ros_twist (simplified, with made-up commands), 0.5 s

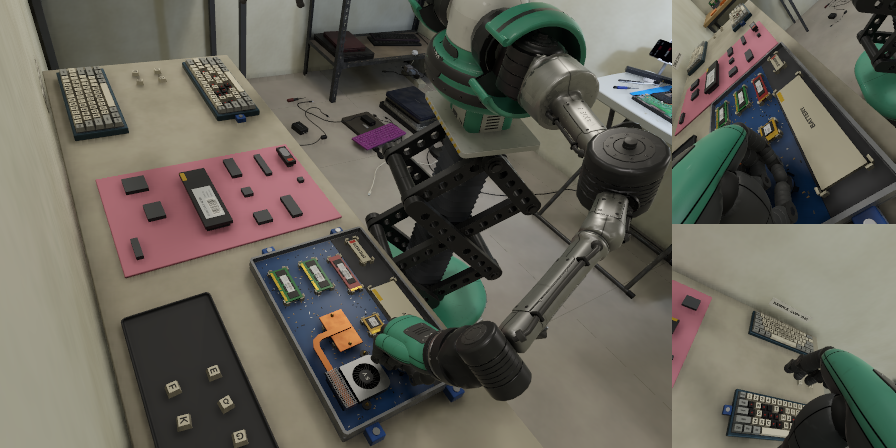R 489 -87 290, 0 0 -100, 100 0 0, 96, tips 15 -12 123, 21 106 124, 4 106 125, -13 107 122, -28 104 102. L 332 616 20, 1 0 -100, -35 94 0, 0, tips 17 -40 104, 19 -53 105, 6 -43 71, -10 -40 63, -21 -39 57. Base. Camera 568 937 620, -21 -71 -67, -98 16 14

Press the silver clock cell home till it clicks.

right_twist: {linear: {x: 0.000, y: 0.000, z: 0.000}, angular: {x: 0.00, y: 0.00, z: 0.00}}
right_gripper: {position: 0.096}
right_thumb: {thumb_x: 0.000, thumb_y: 0.000, thumb_z: 0.000}
right_index: {index_x: 0.000, index_y: 0.000, index_z: 0.000}
right_middle: {middle_x: 0.000, middle_y: 0.000, middle_z: 0.000}
right_ring: {ring_x: 0.000, ring_y: 0.000, ring_z: 0.000}
right_little: {little_x: 0.000, little_y: 0.000, little_z: 0.000}
left_twist: {linear: {x: 0.001, y: 0.001, z: -0.021}, angular: {x: 0.00, y: 0.00, z: 0.00}}
left_gripper: {position: 0.000}
left_thumb: {thumb_x: 0.000, thumb_y: 0.003, thumb_z: 0.004}
left_index: {index_x: -0.001, index_y: -0.007, index_z: 0.002}
left_middle: {middle_x: 0.000, middle_y: -0.002, middle_z: -0.004}
left_ring: {ring_x: 0.000, ring_y: -0.002, ring_z: -0.004}
left_little: {little_x: -0.002, little_y: 0.001, little_z: 0.000}
cmd_vel: {linear: {x: 0.000, y: 0.000}, angular: {z: 0.000}}
